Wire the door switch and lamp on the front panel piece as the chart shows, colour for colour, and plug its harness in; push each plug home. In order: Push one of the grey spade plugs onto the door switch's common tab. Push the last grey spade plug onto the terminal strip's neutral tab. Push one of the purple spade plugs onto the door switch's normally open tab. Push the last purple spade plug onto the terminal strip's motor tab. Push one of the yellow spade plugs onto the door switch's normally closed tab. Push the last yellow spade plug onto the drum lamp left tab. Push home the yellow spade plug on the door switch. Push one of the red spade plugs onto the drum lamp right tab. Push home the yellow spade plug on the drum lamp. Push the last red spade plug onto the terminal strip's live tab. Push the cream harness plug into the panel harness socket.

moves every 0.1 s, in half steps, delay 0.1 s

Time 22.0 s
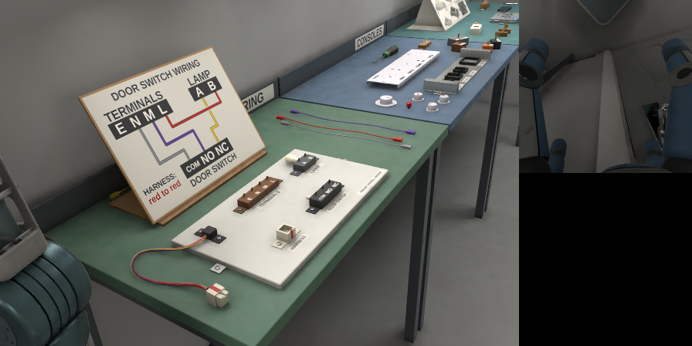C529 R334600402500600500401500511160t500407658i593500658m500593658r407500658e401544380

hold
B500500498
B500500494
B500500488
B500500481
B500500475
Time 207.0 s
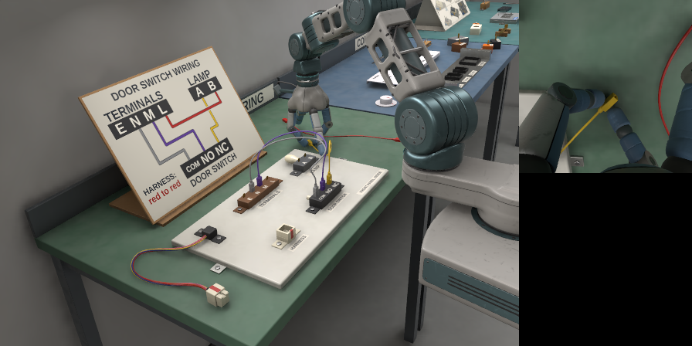C529 R521651568500600496598501518012t500486657i624500638m500516657r376500638e551554513

Rt500504501m500496501
Rt500504501m500496501
Rt500500499m500499500
Rt500501498i499500501m500499498r501500501
Ri498500502r502500502
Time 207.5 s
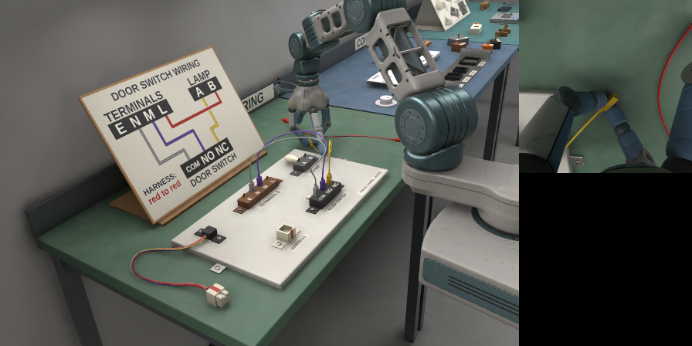C529 R521650568500600496598501518005t500489658i624500638m500513658r376500638e551554513

Rm500500499
Rt500501500i498500502r502500502
hold
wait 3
R502496499
R502488499
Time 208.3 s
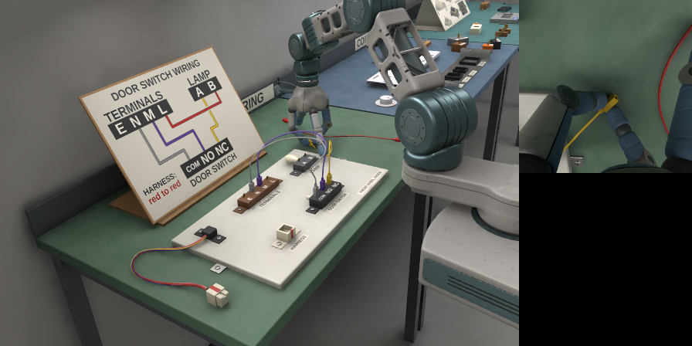C529 R521651568500600496598501518006t500489657i621500641m500514657r379500641e551554513

R499472498
R498460497500494500500
R497456488500478500500
R496456479503464501500
R494460471503452501500
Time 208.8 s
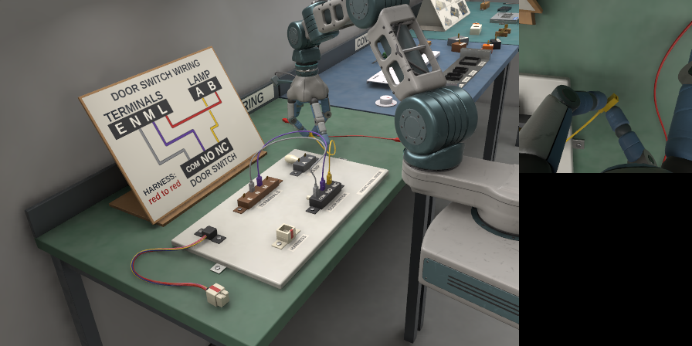C529 R521642566501600496596501528006t500489657i621500641m500514657r379500641e552551510

R492468467500444500500
R491480466500440500500
R493488465500440500500
R492492463500442500500
R494496466501442502500
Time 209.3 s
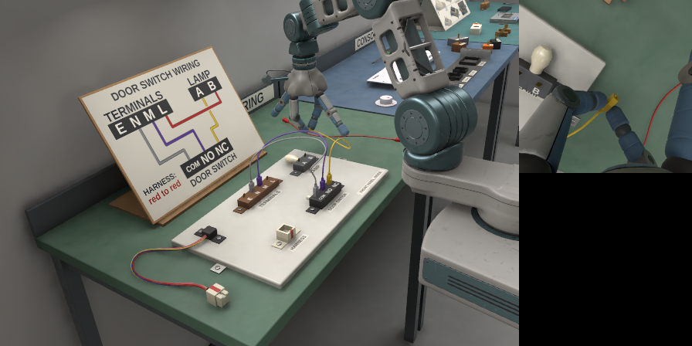C529 R519636557501600498569500573006t500489657i621500641m500514657r379500641e554545502

R494498466501440502500
R494496466501442502500
R493496465498442501500
R493498465498442501500
R492500463498442501500
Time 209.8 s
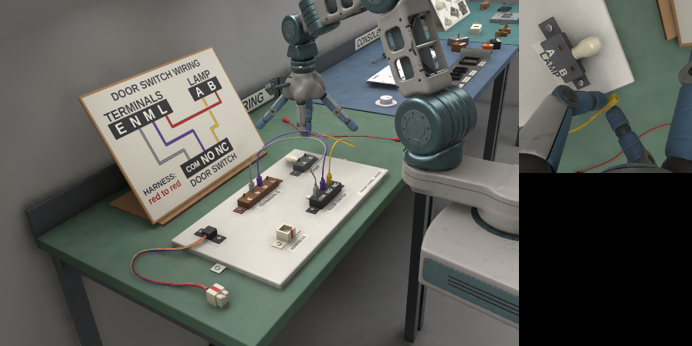C529 R517635548501600499521501598006t500489657i621500641m500514657r379500641e556541495

R491504461500442500500
R492510460500444500500
R492512463500448500500
R495512468498458501500
R493510474498468501500
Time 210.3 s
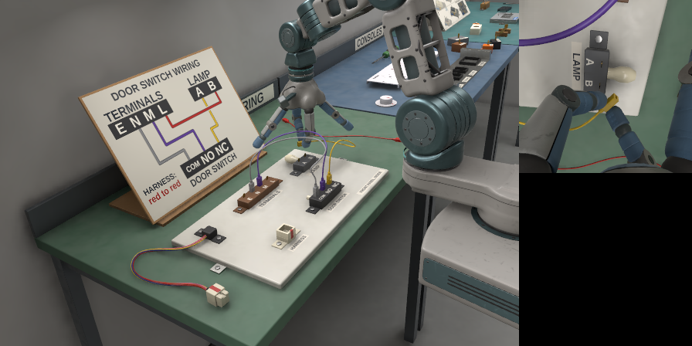C529 R515637538500600500470501596006t500489657i621500641m500514657r379500641e557539490

R496508481500478500500
R497504488500484500500
hold
R500500500
hold
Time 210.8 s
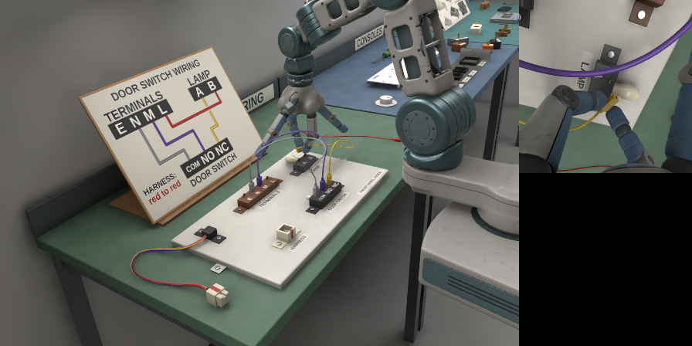C529 R514638534500600499456501590006t500489657i621500641m500514657r379500641e557539488

hold
R499506498
R500512496
R500514496
R501512497
R500510500
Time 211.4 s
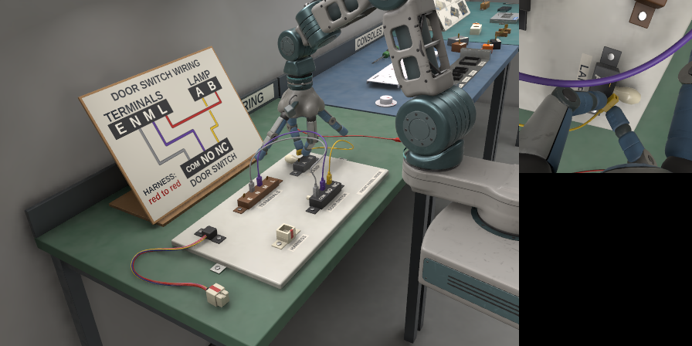C529 R514640533500600499456501590006t500489657i621500641m500514657r379500641e557539488

R500510500
hold
hold
hold
hold
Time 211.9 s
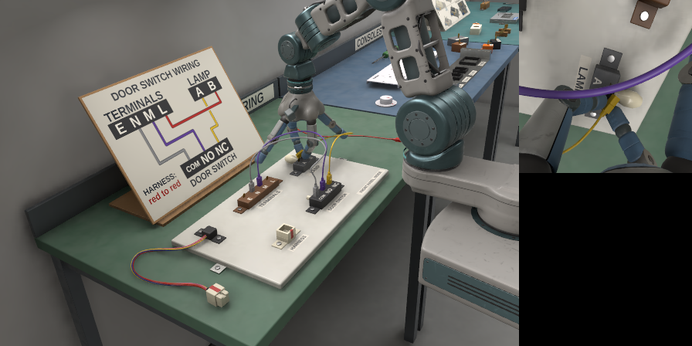C529 R514642533500600499456501590006t500489657i621500641m500514657r379500641e556539489

hold
R500492500
R500484500502496499500t500501499i499500501m500497499r501500501
R497482499504484495500t500502499i498500502r502500502
R496486498505470490500i497500502r503500502
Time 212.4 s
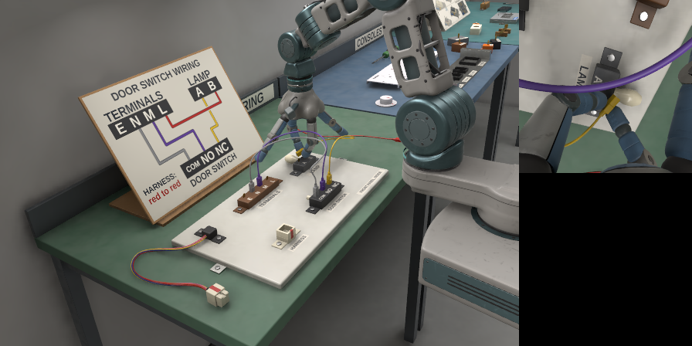C529 R514640533500600500455500589006t500489657i621500641m500514657r379500641e557539488

R496494498509458488500
R496498498511452487500i498500502r502500502
R496500498511452487500i494500504r506500504
R496502498512454488500m500497499
R498502497511460491500i497500502r503500502
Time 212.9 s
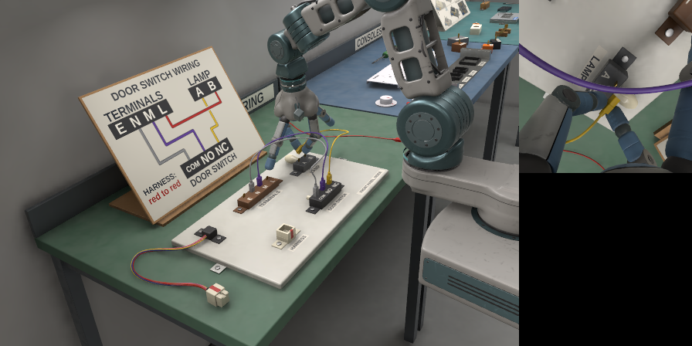C529 R513639533510599511423501564005t500489657i616500645m500514657r384500645e554539485

R501500497510468494500i498500501r502500501
R499500498507480496500
R499500498505488497500
hold
hold
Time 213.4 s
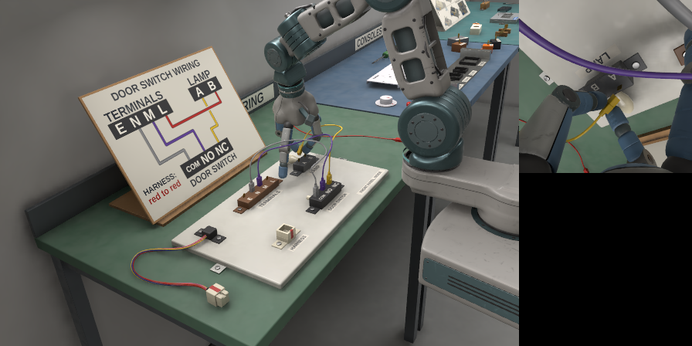C529 R513639533511598519411501546005t500489657i612500647m500514657r388500647e554538482

R500500500500500500500
hold
hold
R502504499
R502510496
R501510495
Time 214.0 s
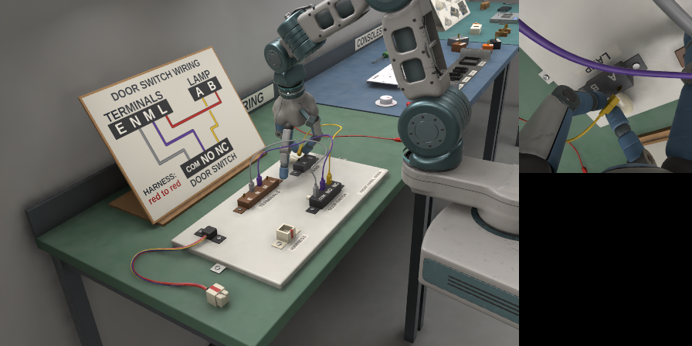C529 R513639533511597520411501545005t500489657i612500647m500514657r388500647e554538482

R498504492
R496498493495500503500
R496496493491500505500
R496494493490500506500
R496494493489500505500
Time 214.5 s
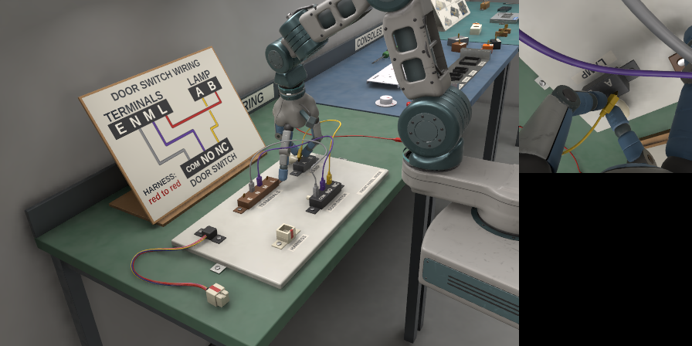C529 R512640531509598516411500545005t500489657i612500647m500514657r388500647e554538482

R498494492487500506500
R498496492488500507500
R497498490490500506500
R497500490489500505500
R496502493487500506500
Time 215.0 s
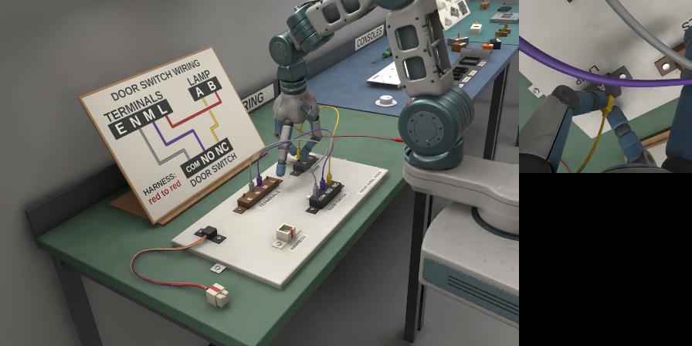C529 R511639528504600506411501545005t500489657i612500647m500514657r388500647e557538484

R497504495490500506500
R498502497493500504500
hold
hold
hold
